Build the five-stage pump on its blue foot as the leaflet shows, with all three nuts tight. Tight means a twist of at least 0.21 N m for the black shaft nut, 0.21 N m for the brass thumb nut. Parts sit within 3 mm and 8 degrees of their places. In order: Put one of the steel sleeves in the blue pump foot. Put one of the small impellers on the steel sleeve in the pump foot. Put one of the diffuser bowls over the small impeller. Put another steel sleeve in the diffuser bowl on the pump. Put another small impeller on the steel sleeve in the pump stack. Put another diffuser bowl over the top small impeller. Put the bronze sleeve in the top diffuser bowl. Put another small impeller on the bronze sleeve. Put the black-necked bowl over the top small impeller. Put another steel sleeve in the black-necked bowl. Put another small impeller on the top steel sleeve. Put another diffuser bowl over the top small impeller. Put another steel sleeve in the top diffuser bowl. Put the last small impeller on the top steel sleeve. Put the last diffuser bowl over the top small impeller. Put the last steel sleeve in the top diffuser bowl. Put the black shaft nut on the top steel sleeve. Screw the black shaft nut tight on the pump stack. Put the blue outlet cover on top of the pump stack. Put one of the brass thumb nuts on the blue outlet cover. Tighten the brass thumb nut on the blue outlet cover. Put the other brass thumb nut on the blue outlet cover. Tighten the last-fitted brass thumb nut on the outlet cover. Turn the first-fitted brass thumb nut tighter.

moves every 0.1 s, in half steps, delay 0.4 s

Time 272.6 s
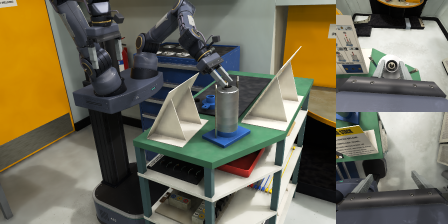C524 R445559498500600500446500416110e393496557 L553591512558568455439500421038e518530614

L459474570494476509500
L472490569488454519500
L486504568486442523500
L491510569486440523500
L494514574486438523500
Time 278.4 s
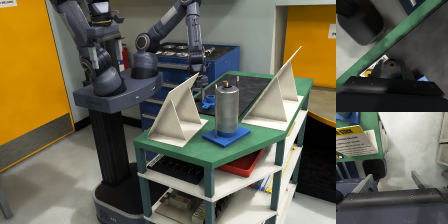C524 R445559498500600500446500416110e393496557 L530645605500600500597500523038e529521648

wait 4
L501474502
L502446499500498500500
L509424495500490500500
L515422491500480500500
L521432485500462500500e478478525
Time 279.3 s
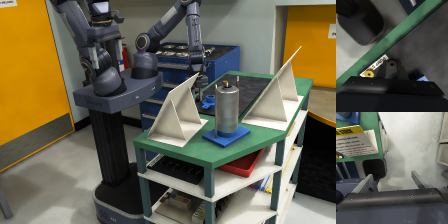C524 R445559498500600500446500416110e393496557 L530645605500600500597500523027e528520649

L522448482500444500500
L528458480500434500500
L530464479500434500500
L532464476500434500500
L532464476500434500500
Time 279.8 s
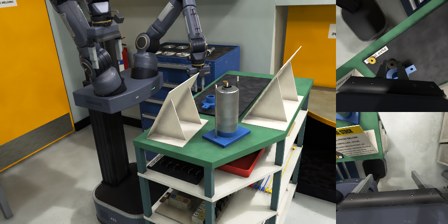C524 R445559498500600500446500416110e393496557 L534627602500600500591500542027e522512656

L532464476499434498500
L534464474499434498500
L534464474500434500500
L533464477500434500500
L533464477499434498500
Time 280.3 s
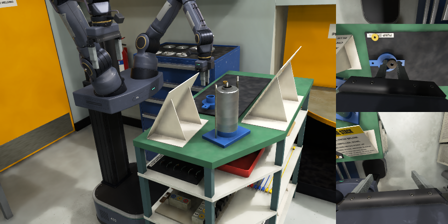C524 R445559498500600500446500416110e393496557 L543617595500600500546500589027e519510653

L532466476499434498500
L534466474500434500500
L532464476500434500500
L533464477500436500500e502508477
L533464477499434498500
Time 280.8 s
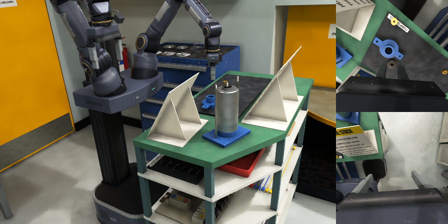C524 R445559498500600500446500416110e393496557 L552608589501600500488500599027e517510647

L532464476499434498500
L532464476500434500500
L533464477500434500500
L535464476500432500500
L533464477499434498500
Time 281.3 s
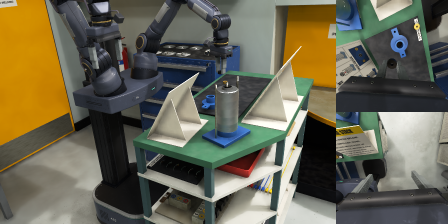C524 R445559498500600500446500416110e393496557 L560600582500600500439500579027e516511640

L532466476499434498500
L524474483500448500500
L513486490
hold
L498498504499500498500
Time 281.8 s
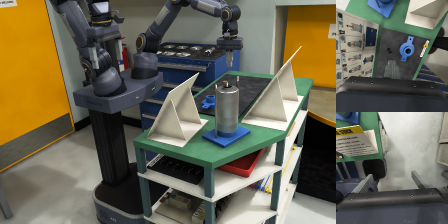C524 R445559498500600500446500416110e393496557 L569590575500600500403500526000e517516631

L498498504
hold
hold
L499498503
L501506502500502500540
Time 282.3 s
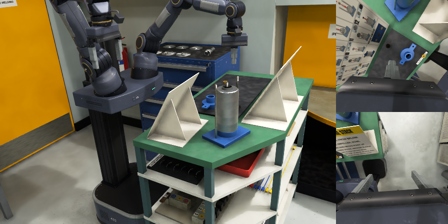C524 R445559498500600500446500416110e393496557 L571588574500600500401500514000e517517630

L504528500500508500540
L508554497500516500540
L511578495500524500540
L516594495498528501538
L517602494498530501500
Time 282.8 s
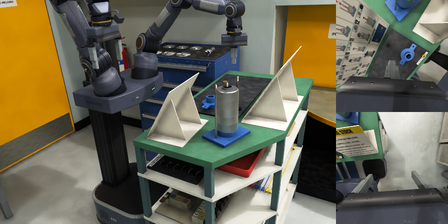C524 R445559498500600500446500416110e393496557 L571589573500600500401500515000e518518629

L517600494500530500500
L514600492499528498500
L515590493497524499500
L511574495498518501500
L510558496500514500500
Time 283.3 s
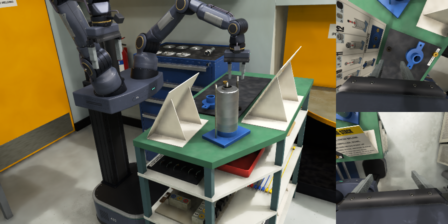C524 R445559498500600500446500416110e393496557 L575614571499600501408499540049e525528624

L505536497
L503518501
hold
hold
hold
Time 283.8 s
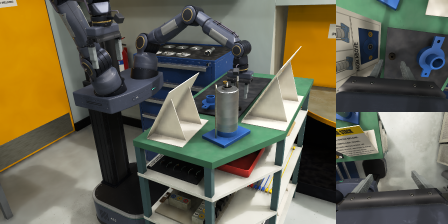C524 R445559498500600500446500416110e393496557 L578633569499600500415499553049e530539621

hold
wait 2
L498522504
L496546505
L494558506
L498548504499500498500
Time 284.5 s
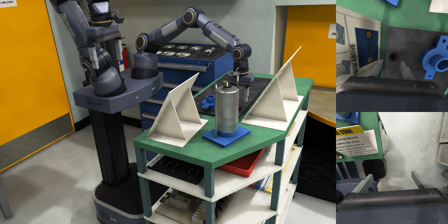C524 R445559498500600500446500416110e393496557 L578634569500600500415500553049e530540620

L498528504
hold
hold
L498498501500500500460
L498500501500500500460
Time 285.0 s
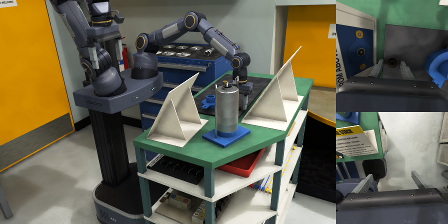C524 R445559498500600500446500416110e393496557 L578645570500600500415500553049e531545619

L499500503500500500460
hold
L499498503498500501460
hold
hold
hold
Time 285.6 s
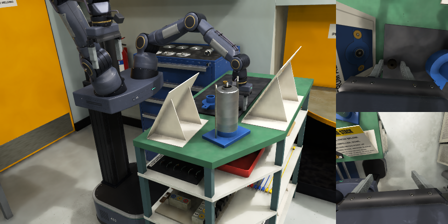C524 R445559498500600500446500416110e393496557 L578645570500600500415500553028e531545619

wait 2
L498470501
L498440501
L498408501500492500500
L498394504502484499500e483452518
L497384502502468499500
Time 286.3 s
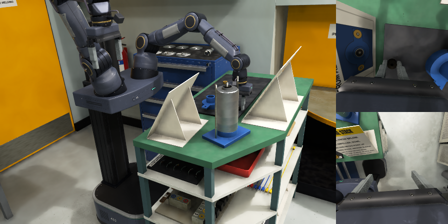C524 R445559498500600500446500416110e393496557 L578643570500600499415500553027e531544619

L497380502500454500500
L494382501500448500500
L494382501500446500500
L493382500501446502500
L494388501501450502500
